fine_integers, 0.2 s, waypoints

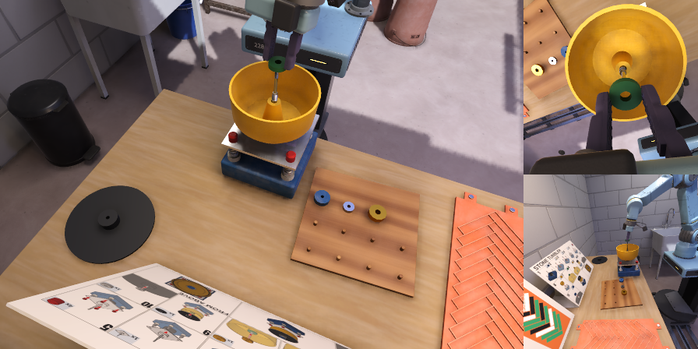R 571 148 268, 20 -4 -98, -21 -98 0, 29. Base. Camera 1016 275 605, -55 -19 -82, -37 93 3
57077,14849,26824,30853,-3322,3208,2871,0,0,0

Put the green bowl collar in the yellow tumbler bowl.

57077,14849,23824,30849,-3329,3191,35,2,69,0
